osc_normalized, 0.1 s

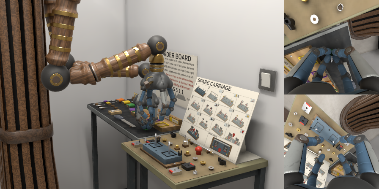R 374 -305 184, 0 0 -100, 10 100 0, 78, tips 0 -49 179, 49 0 179, 0 48 179, -48 0 179. L 482 -20 32, 0 0 -100, -91 -40 0, 10, tips 0 15 177, 16 1 178, 0 -15 178, -16 1 178. Base. Camera -354 -1538 598, 46 86 -23, 88 -47 0

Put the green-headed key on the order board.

[0.000, 0.000, 0.000, 0.000, 0.000, 0.000, 0.20, 0.000, 0.000, 0.000, 0.000, 0.000, 0.000, 0.000, 0.000, 0.000, 0.000, 0.000, 0.000, 0.012, 0.022, 0.033, -0.001, -0.001, -0.077, 1.00, 0.000, 0.000, 0.000, 0.000, 0.000, 0.000, 0.000, 0.000, 0.000, 0.000, 0.000, 0.000, 0.000, 0.000, 0.000]
